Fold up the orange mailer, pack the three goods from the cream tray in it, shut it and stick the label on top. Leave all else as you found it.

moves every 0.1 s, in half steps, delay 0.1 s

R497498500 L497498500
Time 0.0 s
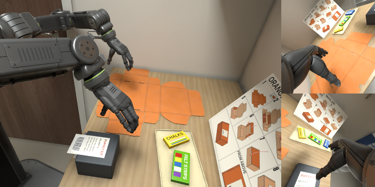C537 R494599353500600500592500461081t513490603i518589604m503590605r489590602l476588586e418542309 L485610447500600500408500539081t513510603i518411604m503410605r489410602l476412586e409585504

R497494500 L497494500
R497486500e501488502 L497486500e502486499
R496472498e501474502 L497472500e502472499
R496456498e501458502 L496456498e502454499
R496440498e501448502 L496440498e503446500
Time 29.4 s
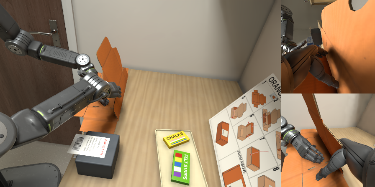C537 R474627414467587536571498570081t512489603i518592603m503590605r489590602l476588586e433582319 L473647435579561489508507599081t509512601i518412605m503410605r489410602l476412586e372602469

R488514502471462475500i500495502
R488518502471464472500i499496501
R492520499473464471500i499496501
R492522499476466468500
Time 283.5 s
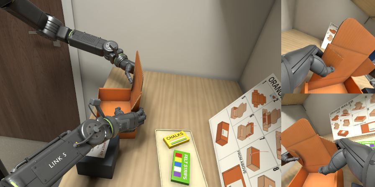C537 R501615379500537593600500500058t513504605i518575605m503574605r490575602l477573592e438582276 L505614423513537408401500487003t513478604i518462604m504462604r490462601l477457591e405585476

R526498419500482500500t501528496i500485499m500492499r500497500l500501499 L499502514
R542498441500486500500t499500500i500498500m500498500l499504499 L501500520
R556498474500486500500t499492500m500499500l499504499 L499500524
R570498512 L501500526
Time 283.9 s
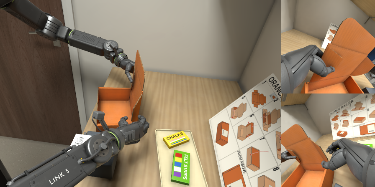C537 R505615368491537593600500509036t513519604i518566605m503569605r490571602l478570593e442574272 L505614425512537408401500487003t513478604i518462604m504463603r490462600l477457591e404585476

R574498535l499503499 L500500521
R552498550i500501500 L499500514
R525496552 Lt499470487r501502499
R496498542499498498500 L498500504
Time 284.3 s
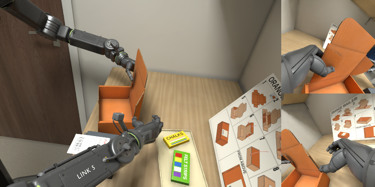C537 R515615373488537592599500513049t512508604i518570605m503570605r490571602l477570593e451573279 L505614428512537408401500486003t514478604i518462604m504463603r490462600l477457591e404585477

R478498529499496498500 L497500503
R463498521499494498500
R454498517500490500500 Lr500500499
R449498520500488500500t501499500
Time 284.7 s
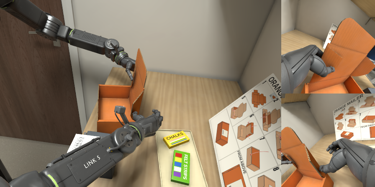C537 R512614378486537592599500515049t512509604i518570605m503570605r490571602l477570593e451573279 L505614429512537408401500486003t513478604i518462604m504463603r491463600l477457591e404585477

R447500524500484500500
R452500530500478500500
R460500533500472500500
R475498526500476500500
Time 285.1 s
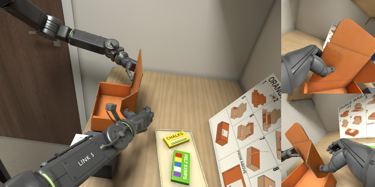C537 R504614381478537590597500524049t513509604i518570605m503570605r490571602l477570593e453572279 L505614429512537408401500487003t513478604i518461604m504462604r491461600l477457591e404585477

hold
hold
Rt501498500
hold
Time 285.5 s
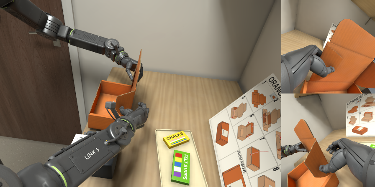C537 R502614384470537588595500532049t513509604i518570605m503570605r490571602l477570593e455570281 L505614429512537408401500487003t513478604i518461604m504462604r491461600l477457591e404585477

hold
R493500516500488500500 L499500498502504499500
R488502529500478500500e529494528 L500500497502508499500
R487502537500474500500 L503500497502512499500
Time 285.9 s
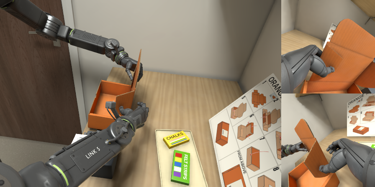C537 R501614385466537586593500537051t512507604i518570605m503570605r490571602l477571593e457570282 L505614429510538408401500489003t513478604i518461604m504462604r491461600l477457591e405585476

R491502536500480500500 L503500497500516500500
R496500532500492500500 L503500497500520500500
R497498528500504500500 L502500496500520500500
R502498527499516498500t501502501 L501500494500518500500
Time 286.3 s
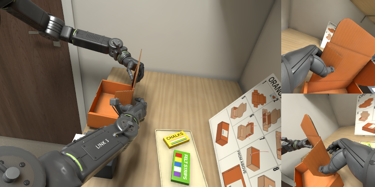C537 R500615390459537584590500544052t513506604i518570605m503570605r490571602l477571593e460569286 L505614429501537407400500499003t513477604i518461604m504462604r491461600l477457591e409585475

R504498523499526498500 L499500496502512499500
R504500517500524500500t501503501
R501500510500516500500t501504500
hold
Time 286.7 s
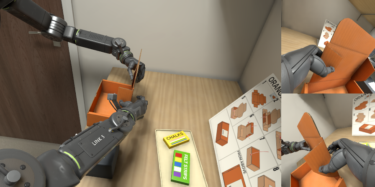C537 R501615394469537587594500534052t512506605i518570605m503570605r490571602l477571593e458573287 L505614429496538407400500504003t513477604i518461604m504462604r491462600l477457591e411584474

Rt501504500
R500498500t501504500 L500500497500500500500
Lt499470488m502514489r499500500
hold
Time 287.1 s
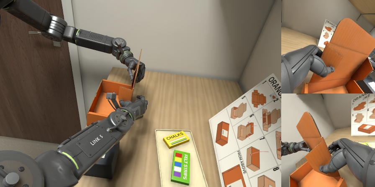C537 R501615394470537588594500533050t512508605i518570605m503570605r490571602l477571593e458573287 L506614429496537407400500504003t513477604i518461604m504462604r491462600l477457591e411584474

Rt502503500 L497500497
R498500501500504500500t501500500i500495500m500495500r500495500l500500499
R498500504500512500500l500500499
R497500505500518500500i500495500m500495500r500495500l500500499
R497498505500524500500t501500500i500495500m500495500r500495500l499502498
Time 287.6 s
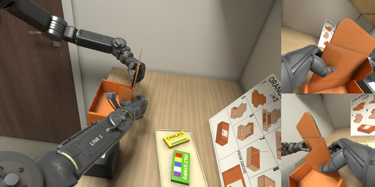C537 R501615394472537588595500530047t512506604i518566605m503566605r490567602l478569593e457575287 L506614429496537407400500504003t513477604i518461604m503462604r490461600l477457591e411584474

R496498508500526500500i500495500m500495500r500495500
R498500507500526500500i500495500m500495500r500495500l499503499
R498500507500526500500t501501500i500495500m500495500r500495500l500506499
R498500507502526499500i500495500m500495500r500494500
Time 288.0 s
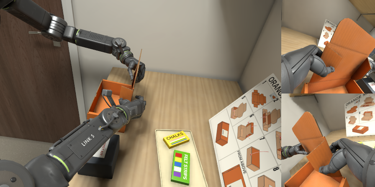C537 R501615395484538591599500517043t512505604i518561605m503560605r490561602l477572592e452580287 L505614429496537407400500504003t513477604i518461604m503462604r490461600l477457591e411584474

R498500507502526499500i500495500m500495500r500494500
R498498507502526499500i500495500m500495500r500494500
R498500507500526500500i500495500m500495500r500494500
R498498507500526500500i500495500m500495500r500494500
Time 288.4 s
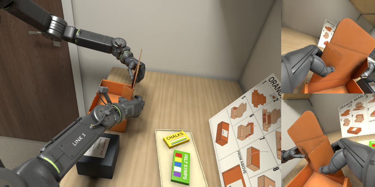C537 R502615396497537593600500504038t512505604i518555605m503554605r490554602l477575591e446586289 L505614429496537407400500504003t513477604i518461604m503462604r490461600l477457591e411584474

R498500504500522500500i500495500m500495500r500494500
Ri500495500m500495500r500494500
Ri500495500m500495500r500494500
Ri500495500m500495500r500494500
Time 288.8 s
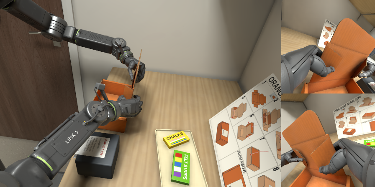C537 R502615397506538592600500493031t512505604i518549605m503548605r490547603l477575591e443590291 L505614429496537407400500504003t513477604i518461604m503462604r490461600l477457591e411584474

Ri500495500m500495500
Rt501504500i500497500m501500500r500497499l500499500
Rt501511500i500497498m500500499
Rt501512500m500500499
